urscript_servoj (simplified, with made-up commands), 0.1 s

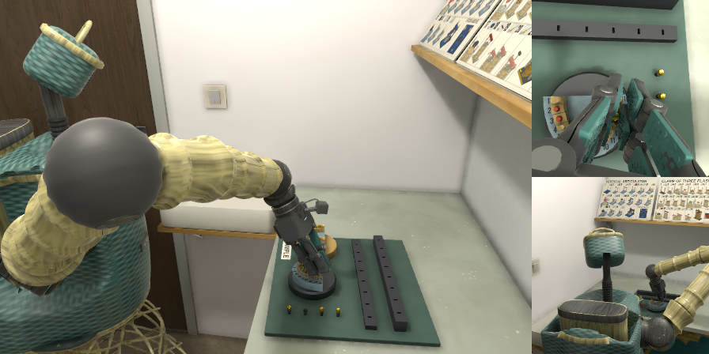R joints 138 37 50 128 -93 -69 106, 652 -149 95, 43 -18 -88, -39 -92 0, 8. Torso joints 492. Base. Camera 555 -885 646, -2 91 -40, 100 0 -4
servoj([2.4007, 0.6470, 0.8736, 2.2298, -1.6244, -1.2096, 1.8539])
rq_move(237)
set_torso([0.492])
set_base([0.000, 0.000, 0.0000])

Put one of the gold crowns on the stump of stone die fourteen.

servoj([2.4015, 0.6431, 0.8710, 2.2312, -1.6306, -1.2123, 1.8581])
rq_move(211)
